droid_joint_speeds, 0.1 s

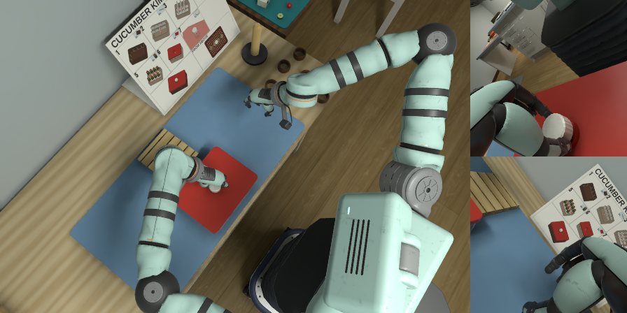R joints 132 86 -124 125 -125 50 -127, 515 -242 161, 0 0 -100, 98 18 0, 28, tips 13 11 104, 13 67 105, 6 37 62. L joints 96 35 -74 75 157 -101 -55, 483 1 112, 0 0 -100, 81 59 0, 17, tips 13 -19 105, 12 -60 105, 5 -38 53. Torso joints 169. Base. Camera 300 165 1105, 18 -26 -95, -80 -60 1

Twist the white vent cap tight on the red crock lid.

[-0.02, -0.01, 0.00, -0.01, -0.01, -0.01, 0.02, 0.65, 0.000, 0.000, 0.000, 0.000, 0.000, 0.000, 0.000, 0.000, 0.000, -0.12, -0.12, 0.21, -0.15, 0.02, -0.36, 0.03, 0.98, 0.000, 0.000, 0.000, 0.000, 0.000, 0.000, 0.000, 0.000, 0.000, 0.003, 0.000, 0.000, 0.00]
